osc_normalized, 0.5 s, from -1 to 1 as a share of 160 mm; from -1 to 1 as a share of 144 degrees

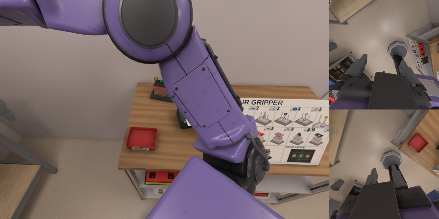R 487 29 422, 0 0 -100, -15 -99 0, 42. L 403 428 508, 0 0 -100, 0 -100 0, 94. Base. Head -50 49. Camera 100 -58 669, 41 -50 -76, -77 -64 0

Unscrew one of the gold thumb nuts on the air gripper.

[0.030, -0.683, -0.285, 0.001, -0.002, -0.170, 0.11, 0.000, 0.000, 0.000, 0.000, 0.000, 0.000, -1.00, 0.000, 0.000, 0.000, 0.000, 0.000]
